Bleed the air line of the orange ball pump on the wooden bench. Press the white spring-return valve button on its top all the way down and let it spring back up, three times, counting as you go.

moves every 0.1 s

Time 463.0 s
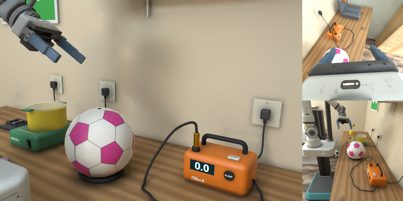C512 R454515417577559477478491403110e390430354

R500500500500500500460
R504501500500499500460
R511503499500497500460
R525508498501493501500
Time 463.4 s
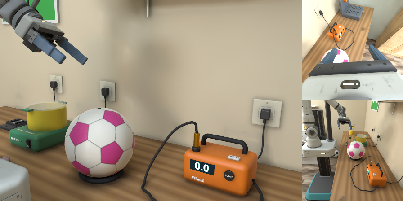C512 R457516417578559479481491402097e390430354

R539514497501489501460
R548517496500486501460
R550518497500485502460
R550518498500485503460
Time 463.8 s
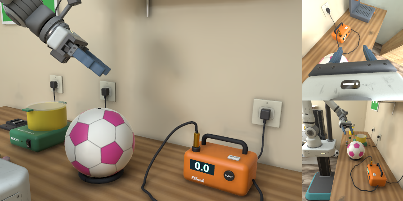C512 R474522416579561492497491400066e391430355

R550519498500485503460
R550520498500485503460
R549520498500484503460
R549520498500484504461
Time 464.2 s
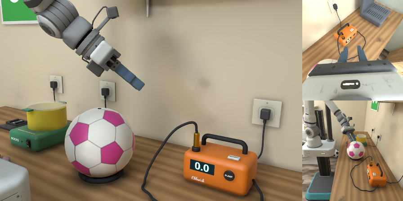C512 R497531415575565511522491403025e398431362

R549521499500484506500
R548522500499484507500
R548522500499484507500
R547523500498485507500
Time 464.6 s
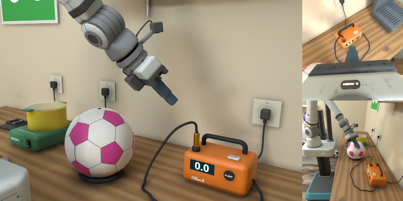C512 R517540414564572525544492410000e415434368

R546525500498485508500
R545526501497485509500
R545526501496485510500
R543529502495485510500
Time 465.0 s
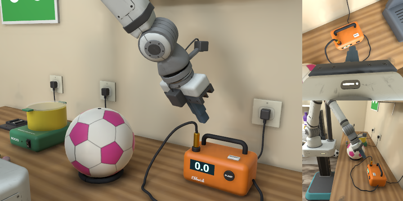C512 R535551414548581533562495422000e436443371

R540532504495486510500
R534532506495487509500
R526529507495489508500
R516523507496492506500
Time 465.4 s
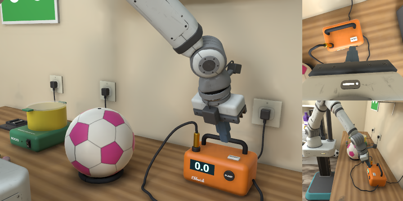C512 R548564417531589534575499434000e455457374

R509516506498495504500
R503508504
R501503501500499500500
hold
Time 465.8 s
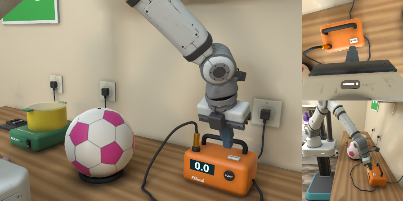C512 R550567418527590534578500437000e460462376

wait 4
R500499501
hold
hold
hold
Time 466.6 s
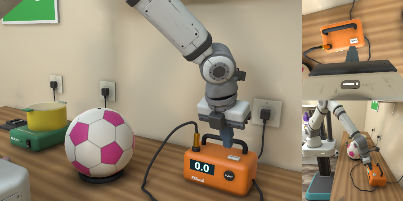C512 R550567418527590534578500437000e460462376

R504501504
R510503510
R516509517
R519514519
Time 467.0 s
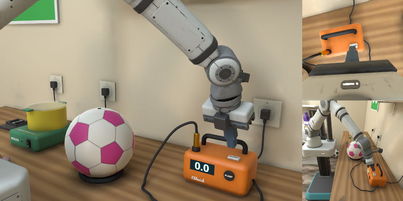C512 R554570423527590534578500437000e463465378

R514515515
R507513508
R502510502
R501508500
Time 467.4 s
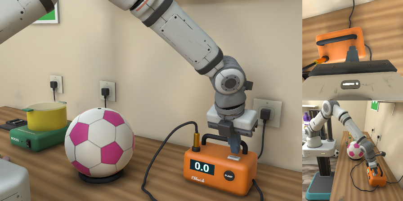C512 R557574426527590534578500437000e467471381

R500508500
R499508500
R499510500
R500515500
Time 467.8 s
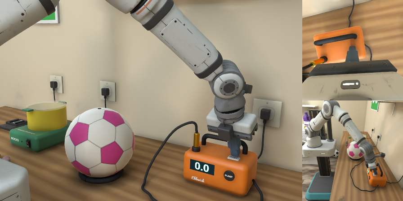C512 R557577426528590534578500437000e468472381

R500517500
R500519500
hold
hold
R500521500
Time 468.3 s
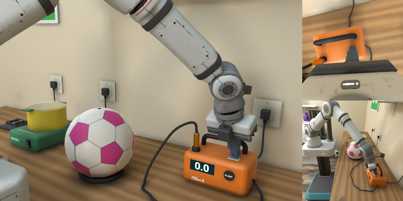C512 R557577426529589535578499437000e468473381

hold
R500513500
R500504500
R500495500
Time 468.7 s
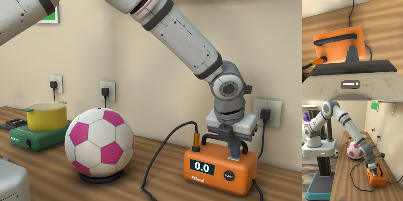C512 R557576426528590534578500437000e468472381

R500491500
R500493500
R499500500
R499508500
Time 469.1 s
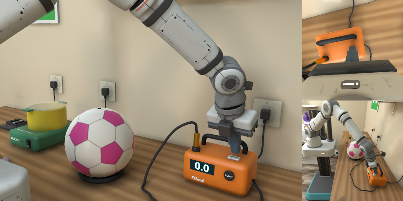C512 R557574426528590534578500437000e467472381

R500510500
R500511500
R500516500
R500520500
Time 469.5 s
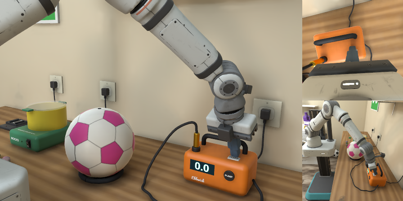C512 R557577426528590534578500437000e468473381

R500523500
R500523500
R500522500
R500514500
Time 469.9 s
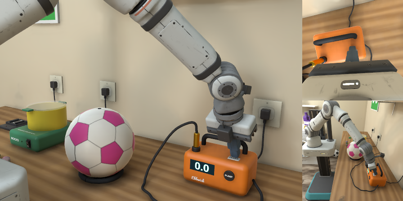C512 R557577426529589535578499437000e468473381

R500504500
R500495500
R500491500
R500493500
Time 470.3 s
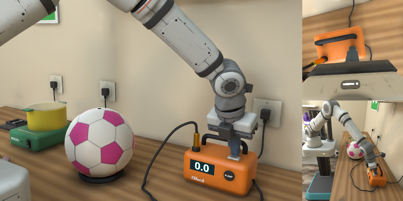C512 R557576426527590534578500437000e467472381

R499500500
R500508500
R500510500
R500511500
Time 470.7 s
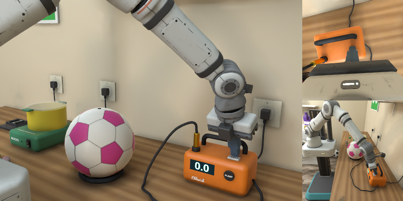C512 R557576426528590534578500437000e467472381

R500516500
R500520500
R500523500
R500523500
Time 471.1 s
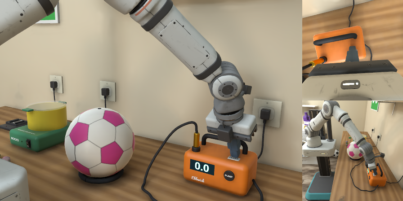C512 R557577426529589535578499437000e468473381

hold
hold
R500513500
R499501499498500503540
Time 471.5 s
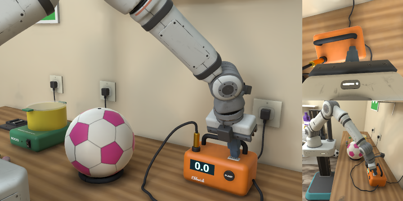C512 R557577426529589535578499437000e468473381

R498482497499500502540
R495464494499500501540
R492448490500500500540
R489449487500500500540
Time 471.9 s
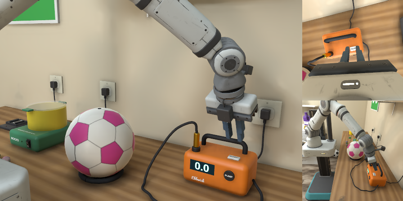C512 R555562423527590534578500437024e463465379

R487455483500500500540
R485460481500500500540
R486470484500500500540
R490483489500500500540
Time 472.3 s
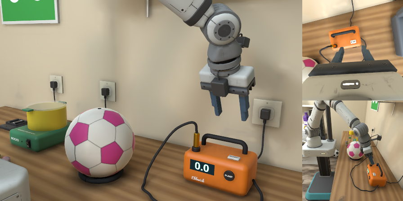C512 R549547416528590534578500437060e453455373

R496494495499500501540
R499498498500500500540
R500500500500500500536
hold
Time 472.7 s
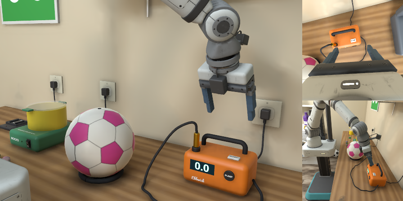C512 R549546415527590534577500437096e452453372

hold
hold
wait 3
R500500499
hold
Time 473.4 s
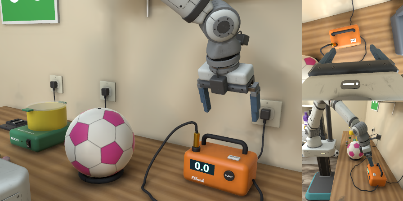C512 R549546415527590534577500437110e452453372

hold
hold
hold
hold
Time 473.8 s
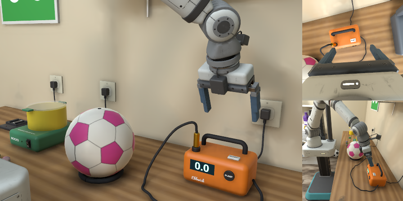C512 R549546415527590534577500437110e452453372

hold
hold
hold
hold
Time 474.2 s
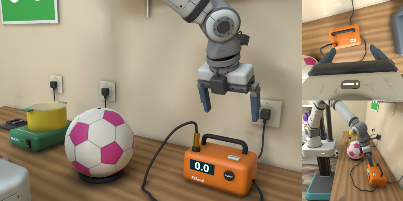C512 R549546415527590534577500437110e452453372

done
